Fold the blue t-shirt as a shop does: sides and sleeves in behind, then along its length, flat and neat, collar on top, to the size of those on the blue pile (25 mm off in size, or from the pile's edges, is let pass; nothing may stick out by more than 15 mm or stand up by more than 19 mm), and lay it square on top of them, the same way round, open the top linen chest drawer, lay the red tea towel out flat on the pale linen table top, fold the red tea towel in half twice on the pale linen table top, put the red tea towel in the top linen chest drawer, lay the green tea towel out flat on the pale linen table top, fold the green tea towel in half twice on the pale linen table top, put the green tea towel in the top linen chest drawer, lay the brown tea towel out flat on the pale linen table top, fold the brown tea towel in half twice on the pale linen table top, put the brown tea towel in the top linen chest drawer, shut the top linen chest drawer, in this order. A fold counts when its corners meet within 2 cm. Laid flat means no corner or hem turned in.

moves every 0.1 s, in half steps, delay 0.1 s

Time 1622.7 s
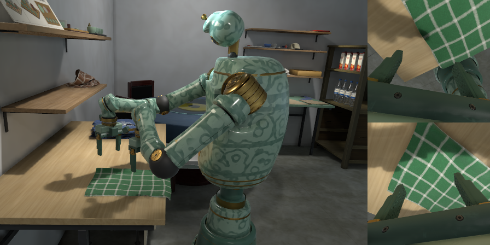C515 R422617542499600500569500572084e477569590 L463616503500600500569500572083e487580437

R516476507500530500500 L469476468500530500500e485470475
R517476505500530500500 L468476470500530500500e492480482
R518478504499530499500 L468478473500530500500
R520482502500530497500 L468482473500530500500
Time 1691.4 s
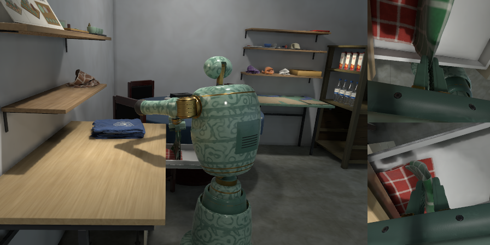C515 R499656751517599501598483504014e560595733 L502656699517599501598483503005e444587646

R527506501499500504500 L525506499500500503500
R528506499 L527506501
R528506499499500501500 L530506501500500503500
R528506499500500503500 L528508499500500503500
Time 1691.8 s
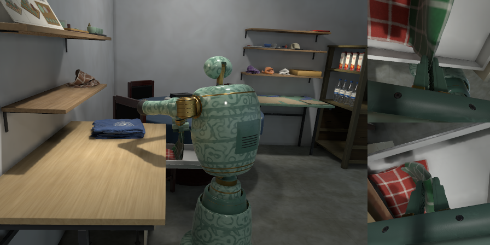C515 R505657751515599501599485504014e568597737 L507657699515599501599485503005e448588650

R530508501499500504500 L528508499500500506500
R530508501499500507500 L528508499500500506500
R530510501499500507500 L530510501500500506500
R530510501500500506500 L531510499500500506500
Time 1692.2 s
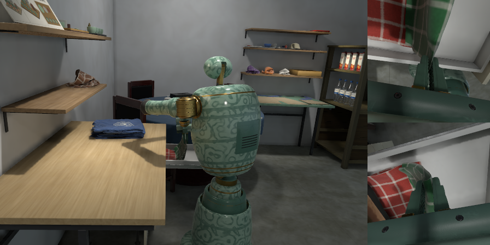C515 R511659752510599500599490504014e577600741 L513659700511599501599489503005e452588655

R530512498500500506500 L531512499500500506500
R531510499500500506500 L531512499500500506500
R532512498500500506500 L532512498500500506500
R533514501500500506500 L532512498500500506500
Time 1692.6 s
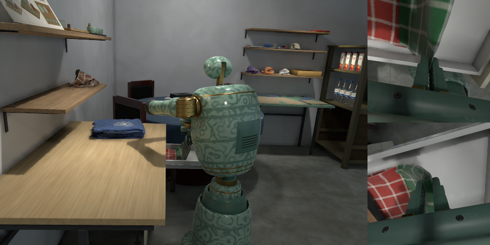C515 R518662752506600501600494504014e586602743 L520662700507600501600493503005e458589660

R531514499499500507500 L532514498500500506500
R534516499499500507500 L534516499500500506500
R531516499500500506500 L531516499500500506500
R530516498500500506500 L530516498499500507500
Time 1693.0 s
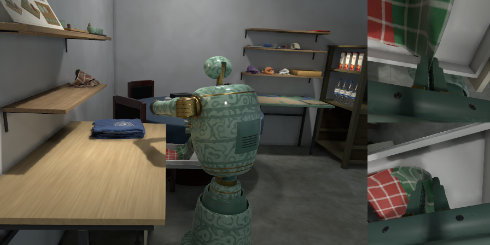C515 R524666752501600500600499504014e595605743 L527666699502600501600498503005e465590665

R528516499499500504500 L528514499500500506500
R527514501499500504500 L528514499500500506500
R525514499500500506500 L525516499500500506500
R524516498500500506500 L524516498502500504500
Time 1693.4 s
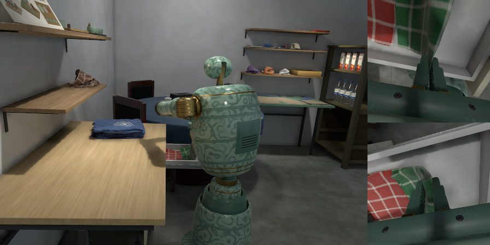C515 R530669752498600500600502504014e603607743 L532669699498600500600502503005e472592668

R524516498500502506500 L524514498502500504500
R523516499 L524516498500500506500
R523516499499500504500 L523516499
R523516499500500506500 L521516498500500503500
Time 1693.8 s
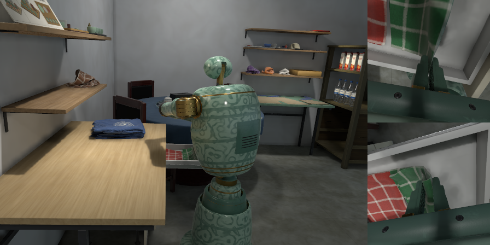C515 R535673752494600500600506503014e609608742 L537673699494600500600506503005e479594670

R521516498 L520516499500498503500
R521516498500500503500 L521518498502500504500
R520518499 L520518499
R520518499500500503500 L520518499500500503500
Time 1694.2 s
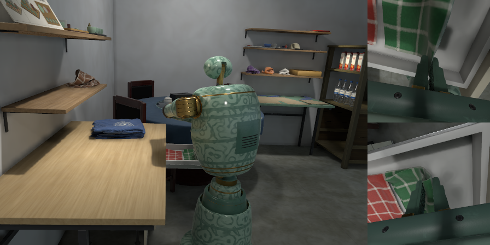C515 R539677751492600500600508504014e614610740 L542677699492600501600508503005e484596672

R520518499 L520518499
R520520499500500503500 L520518499500500503500
R517520500500500503500 L517518500e521524498
R514518500 L516518498500500503500e520528494
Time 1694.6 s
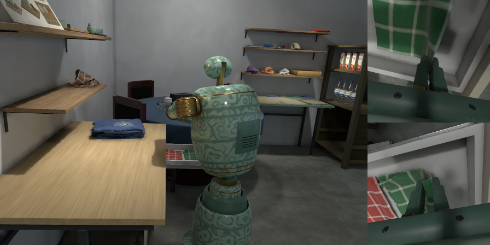C515 R543681751490600500599510504014e618611739 L546681699490600500599510503005e489600672

R508510500 L510512498e513518495
hold
hold
hold
hold
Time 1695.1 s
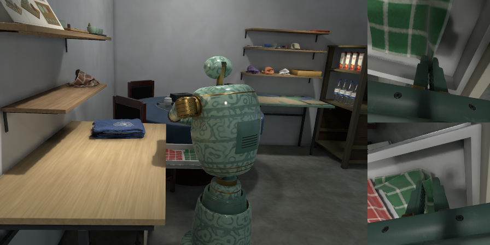C515 R545683752490599500599510504014e619612738 L547683699490599500599510504005e491602671

R496482499 L494482500501500499500
R490466499500500497500 L490466499500500497500
R490456499500500494500 L489456497498500496500
R491454497500500494500 L491454497498500496500
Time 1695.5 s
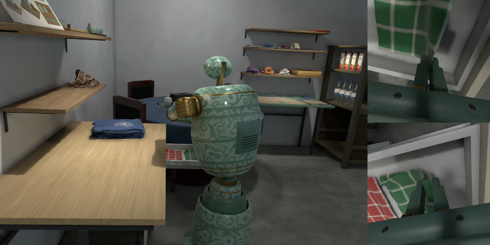C515 R543677752492600500600508504014e618609740 L545677699492600500600508504005e487599672

R494452497500500494500 L496452499501500496500
R499450499 L499450499501500496500
R500446500500500494500 L500446497498500496500
R503442500500500494500 L501442499498500496500
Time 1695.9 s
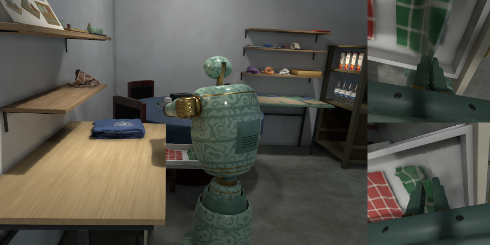C515 R542666752495600500600505504014e617604743 L545666699495600501600505504005e483592672

R504438498500500494500 L503438500498500496500
R506434500500500494500 L504436498498500496500
R506438497500500494500 L507438498501500496500
R507440498 L507440498501500496500
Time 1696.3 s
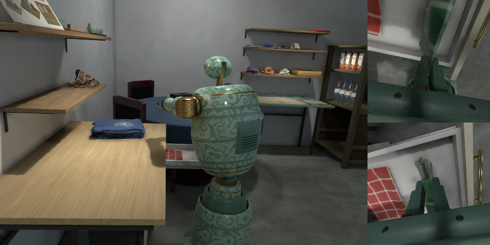C515 R543653751499600500600501504014e616597745 L545653699499600501600501504005e480583673

R511444500500500497500 L510444498
R514450500 L516450498
R520454499 L521454498e516474507
R524456501 L524458498
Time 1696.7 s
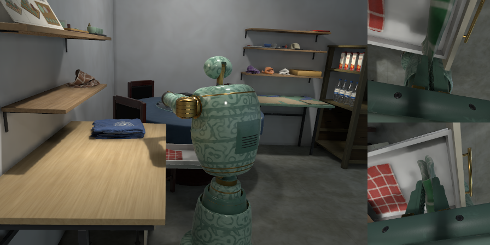C515 R546642751500600500600500503014e618591747 L548642699500600501600500504005e481576674

R527464501 L528464499
R530472501 L530472501
R534480499 L534480499
R538486500 L538486500
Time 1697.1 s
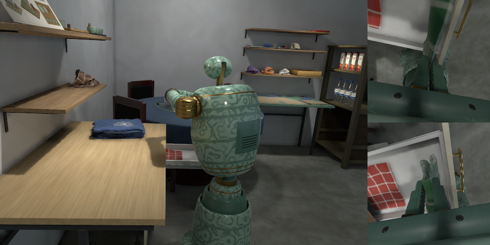C515 R552636752500600500600500503014e624587746 L554636699500600501600500504005e487572676

R541492500 L542492502
R542496502 L542494499
R528496499 L527496498
L510498498
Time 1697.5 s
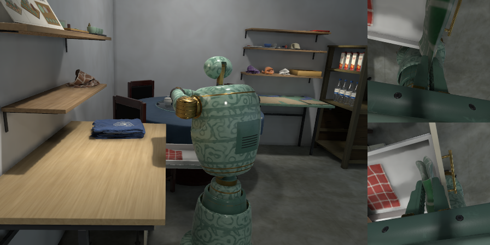C515 R560635752499600500600501503014e632585743 L562635700499600501600501504005e494570677

hold
hold
hold
hold
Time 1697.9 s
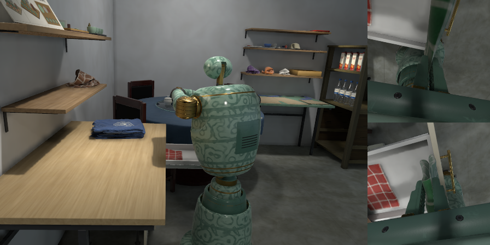C515 R560635752500600500600500503014e632585743 L562635700500600501600500504005e494571677

B500499500
B497495500
B491486500
B485478500
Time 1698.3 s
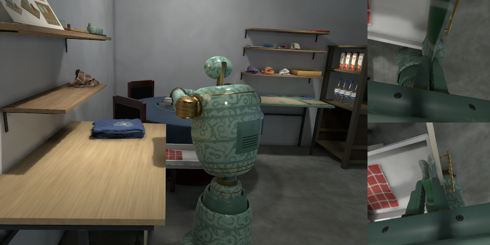C515 R563635752500600500600500504014e635585744 L565635700500600501600500504005e497571677

B481473500
B481472500
B484475501
B489483501
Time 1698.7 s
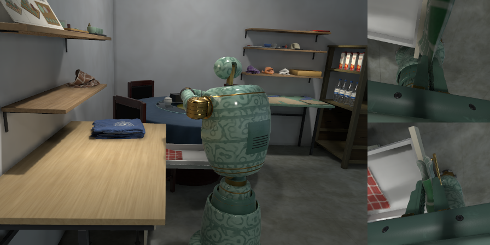C515 R577635753499600500600501504014e648585744 L579635700500600501600500504005e511570678

B494492500
hold
hold
hold
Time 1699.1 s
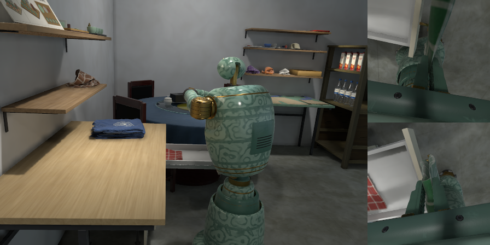C515 R579635753500600500600500504014e651585744 L581635700500600501600500504005e513571678

hold
hold
hold
hold
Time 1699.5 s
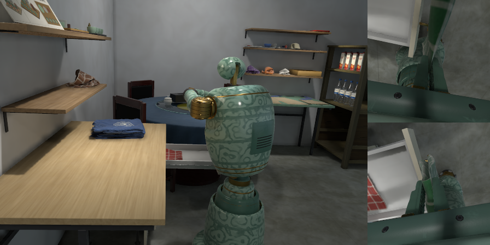C515 R579635753500600500600500504014e651585744 L581635700500600501600500504005e513571678

hold
hold
hold
hold
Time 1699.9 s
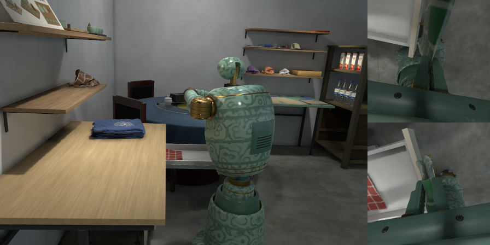C515 R579635753500600500600500504014e651585744 L581635700500600501600500504005e513571678

hold
hold
hold
hold
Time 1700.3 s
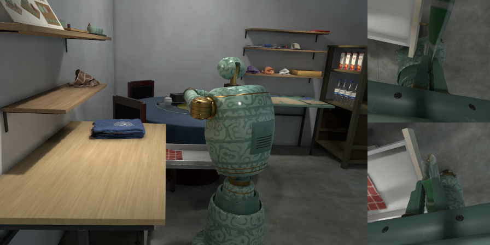C515 R579635753500600500600500504014e651585744 L581635700500600501600500504005e513571678

hold
hold
hold
R504500498500500492500 L504500498500500492500
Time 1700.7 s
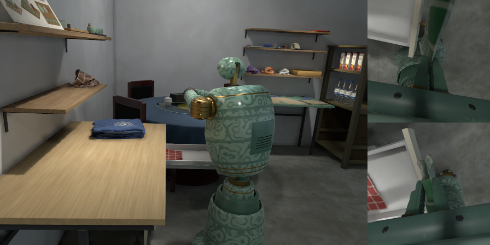C515 R579635753500600500600500504014e651585744 L581635700500600501600500504005e513571678

R507502498501500484500 L507502498500500483500
R507506498501500482500 L507506498499500480500
R507508498501500482500 L506508500500500483500
R506512500501500487500 L504514498500500489500
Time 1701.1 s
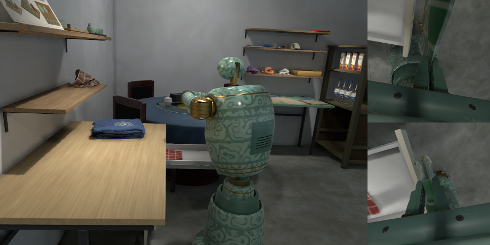C515 R581636753512599500599488504014e646584746 L583636700512599501599488504005e508576677

R501518499501500493500 L501520499500500492500
R499524499501500496500 L499524499
R499528499500500497500 L499528499501500496500
R496526499500500497500 L496526499
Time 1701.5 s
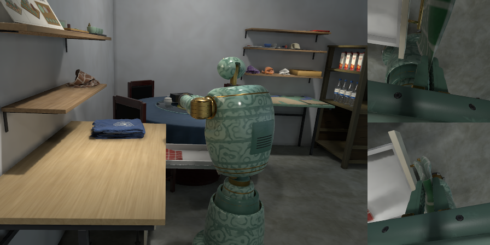C515 R581641753516599501599484504014e644587747 L583641700516599501599484504005e506581676

R493522499 L493522499500500497500
R487516499 L489516497
R483510498 L483510498
R474504498 L473506499
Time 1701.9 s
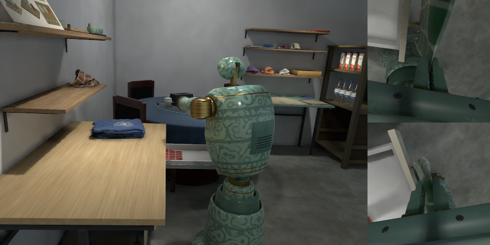C515 R578645752517599501598483504014e641589747 L580645700517598501598483504005e503584675

R466504498 L465504500
R458504498 L459504497
R456504497 L456504497
R458504498500500500500 L458506498
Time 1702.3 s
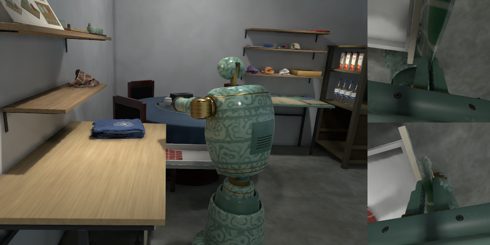C515 R570646752517599501598483504014e633590748 L572646700517598501598483504005e496585672

R460506498 L460508498
R463510498 L463510498e468514484
R466512498 L466512498e471518484
R467516497 L467516499
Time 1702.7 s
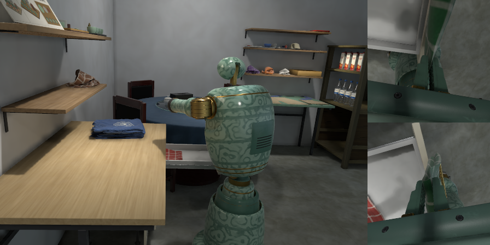C515 R562648752518598501598482504014e624592749 L564648700517598501598483504005e489587669

R469518498 L469518498
R469520498 L469520498
R469520498 L469522498
R472522498 L470524499
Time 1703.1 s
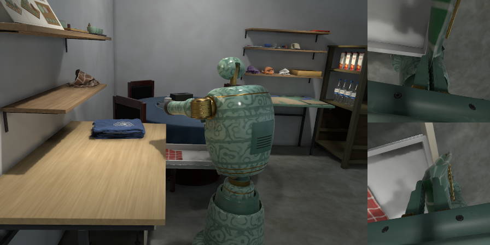C515 R555653752518598501598482504014e618595748 L557653699517598500598483504005e484590665

R472524498 L472524498
R472524498 L474526498
R474526498 L474526498
R474528498 L475528501
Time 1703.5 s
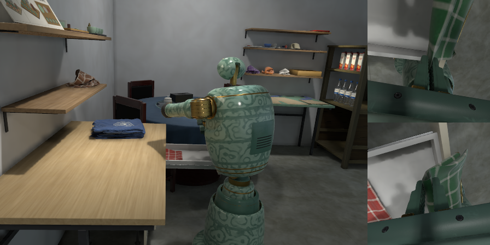C515 R549658751518598501598482504014e612599746 L551658699517598500598483504005e480594662

R476530499 L474530498
R476530499 L476530499
R477530498 L477530498
R479528499 L479530499
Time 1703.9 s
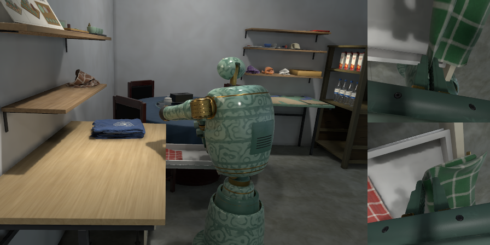C515 R544665751518598500598482504014e606603744 L546665699517598500598483504005e478598658

R479530499 L480530498
R480530498 L479530499
R480528498 L482528499
R482528499500500503500 L482528499501500501500
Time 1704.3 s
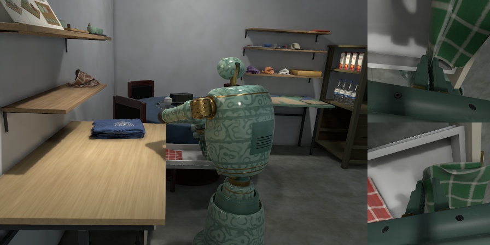C515 R540672751518598500598482504014e601606741 L542672699517598500598483504005e476602655

R483528498 L482528499
R484528499 L483528498
R482526499501500501500 L484528499
R482524499 L484526499500500503500
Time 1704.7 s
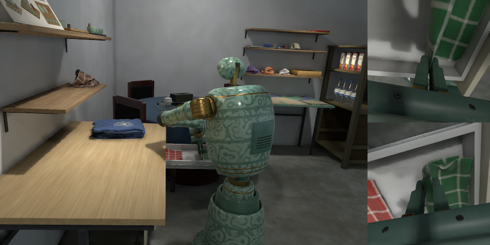C515 R536678751517599500598483504014e597609738 L538678699517599501599483504005e476605653

R484522499502500504500 L483524498
R484520499 L484520499
R484520499 L484518499
R483518498500500503500 L484518499500500503500
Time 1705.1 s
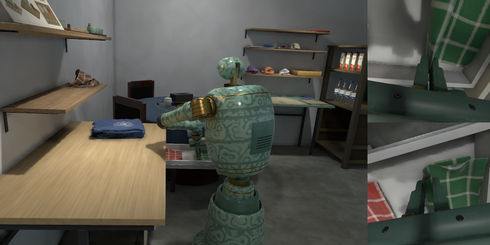C515 R533683751515599501599485504014e593611735 L534683698515599501599485503005e475608651

R483518498 L482518499
R484516499500500503500 L484516499500500503500
R484514499500500503500 L484514499
R483512500502500504500 L484514499500500503500
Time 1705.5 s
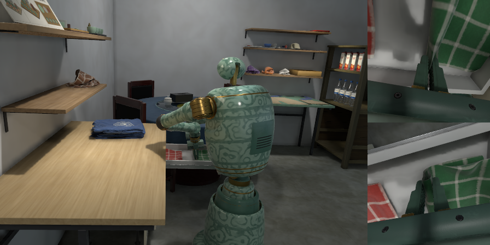C515 R529687751514599500599486504014e589613732 L531687698513599500599487503005e475609650

R486512500 L484512499
R490506499
hold
R500498500
